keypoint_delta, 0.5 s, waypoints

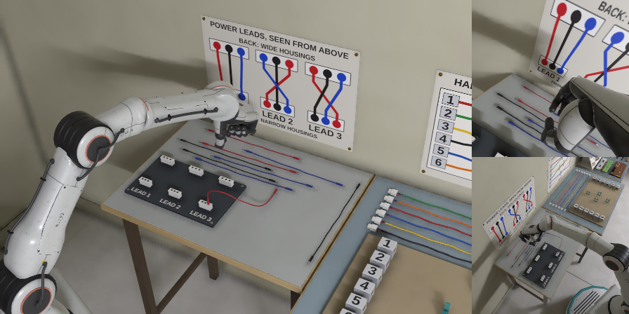R -98 1164 1475, -18 98 9, 46 0 89, 4, tips 24 48 154, 25 86 157, 9 61 105, -14 57 94, -31 55 84. Base. Camera 2030, -4 64 77, 100 6 0

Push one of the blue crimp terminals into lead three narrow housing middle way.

R499528504480494508484494516t500500500i500500500m500500500r500501499l500500500
